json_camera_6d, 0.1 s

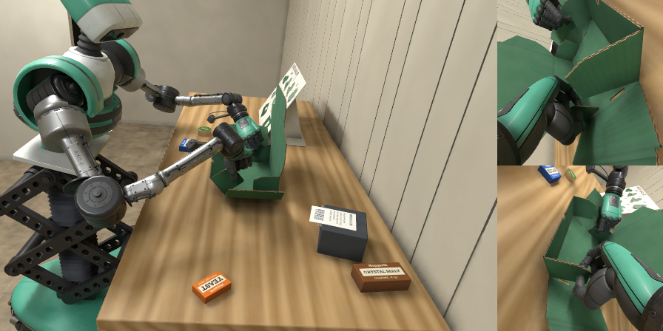R -38 41 1115, 10 85 52, 8 -53 84, 0, tips 17 37 106, 20 51 108, 6 45 63, -10 42 56, -22 42 51. L 23 -40 1342, 42 82 38, -14 -35 93, 0, tips 15 -38 105, 19 -52 108, 6 -45 62, -10 -43 56, -22 -42 51. Base. Camera 589, 9 -89 -44
{"right": {"position": [-0.038, 0.041, 1.115], "rotation": [-0.992, 0.046, 0.118, 0.076, -0.530, 0.844], "gripper": 0.000, "thumb": [0.017, 0.037, 0.106], "index": [0.020, 0.051, 0.108], "middle": [0.006, 0.045, 0.063], "ring": [-0.010, 0.042, 0.056], "little": [-0.022, 0.042, 0.051]}, "left": {"position": [0.023, -0.040, 1.342], "rotation": [-0.895, 0.445, 0.027, -0.145, -0.349, 0.926], "gripper": 0.000, "thumb": [0.015, -0.038, 0.105], "index": [0.019, -0.052, 0.108], "middle": [0.006, -0.045, 0.062], "ring": [-0.010, -0.043, 0.056], "little": [-0.022, -0.042, 0.051]}, "base": [0.000, 0.000, 0.000]}

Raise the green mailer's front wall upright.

{"right": {"position": [-0.020, 0.050, 1.122], "rotation": [-0.991, 0.047, 0.123, 0.080, -0.529, 0.845], "gripper": 0.001, "thumb": [0.020, 0.053, 0.096], "index": [0.023, 0.035, 0.096], "middle": [0.006, 0.045, 0.063], "ring": [-0.010, 0.041, 0.057], "little": [-0.021, 0.042, 0.051]}, "left": {"position": [0.023, -0.032, 1.348], "rotation": [-0.902, 0.432, 0.025, -0.144, -0.355, 0.924], "gripper": 0.000, "thumb": [0.019, -0.053, 0.096], "index": [0.022, -0.037, 0.097], "middle": [0.006, -0.045, 0.063], "ring": [-0.010, -0.044, 0.056], "little": [-0.021, -0.041, 0.051]}, "base": [0.000, 0.000, 0.000]}
